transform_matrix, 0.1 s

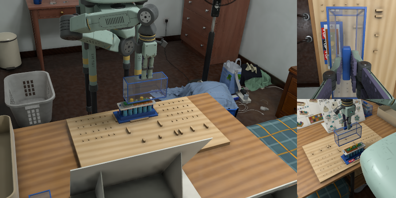R 631 -10 259, 1 0 -100, 100 3 1, 13. Base. Camera 1686 -408 833, -79 31 -53, 34 94 4
matrix: -0.028 1.000 0.011 0.631 1.000 0.028 -0.001 -0.010 -0.001 0.011 -1.000 0.259; gripper: 0.013
base: 0.000 0.000 0.000

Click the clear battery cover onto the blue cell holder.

matrix: -0.045 0.999 0.003 0.592 0.999 0.045 -0.002 -0.027 -0.002 0.002 -1.000 0.238; gripper: 0.000
